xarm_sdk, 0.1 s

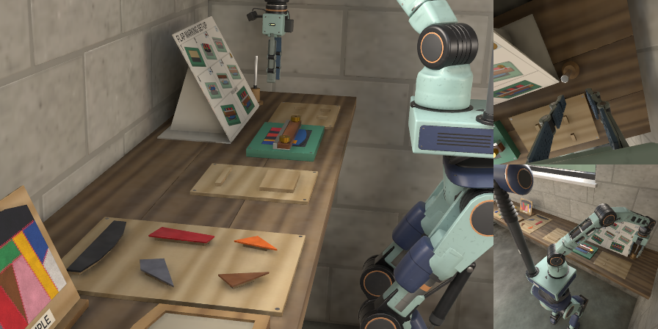R 492 -393 96, 0 1 -100, -10 -100 -1, 50. Base. Camera 213 1910 525, 15 -94 -30, -99 -16 2
arm.set_servo_cartesian([492.3, -393.4, 96.0, -179.4, -0.2, -5.6])
arm.set_gripper_position(308)
base.move(0.0, 0.0, 0.0)

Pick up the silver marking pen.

arm.set_servo_cartesian([494.5, -399.0, 96.5, -179.6, -0.6, -1.4])
base.move(-0.1, 0.1, 0.0)
